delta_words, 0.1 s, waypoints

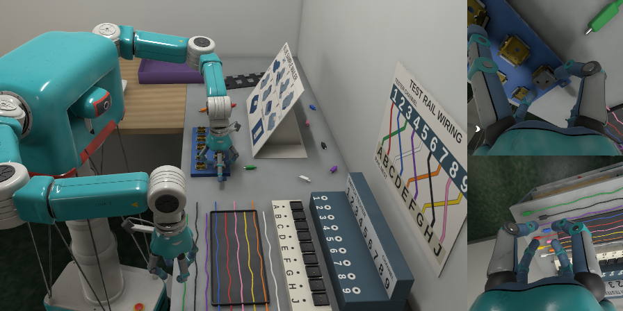R -111 703 580, -1 100 1, 83 0 56, 33, tips 0 -23 123, 22 0 123, 0 23 123, -23 0 123. L -35 841 1131, 0 100 -1, 100 0 6, 40, tips 0 27 111, 92 0 112, 0 -27 111, -89 0 115. Base. Camera 870, 1 58 82, 100 -2 0

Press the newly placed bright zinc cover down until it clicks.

R right 0 tipaway 0 open 1t500500500i500500500m500500500r501500500 L right 2 up 3 tipaway 0 open 1t500500500i503500497m500500500r493500494 B499500501
